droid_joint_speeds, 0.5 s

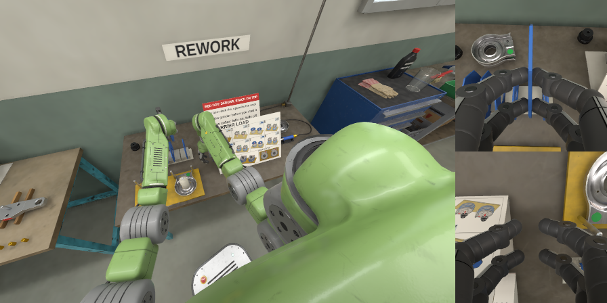R joints 5 -4 69 37 135 127 56, 541 -239 166, -1 1 -100, 29 96 1, 16, tips 18 -16 146, 18 15 147, -18 16 147, -18 -15 147. L joints -30 28 34 48 148 78 -99, 726 -125 295, 67 -21 -71, -29 -96 0, 0, tips 18 6 146, 18 -8 146, -18 -8 146, -18 6 146. Torso joints 836. Base. Camera 96 -45 854, 49 -35 -80, -57 -82 0

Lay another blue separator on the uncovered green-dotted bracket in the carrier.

[-0.04, -0.02, 0.02, 0.01, -0.03, 0.02, 0.02, 0.87, 0.000, 0.000, 0.000, 0.000, 0.000, 0.000, 0.000, 0.000, 0.000, 0.000, 0.000, 0.000, 0.03, -0.06, 0.04, 0.05, 0.02, 0.02, -0.04, 1.00, 0.000, 0.000, 0.000, 0.000, 0.000, 0.000, 0.000, 0.000, 0.000, 0.000, 0.000, 0.000, 0.000, -0.008, 0.060, 0.003]
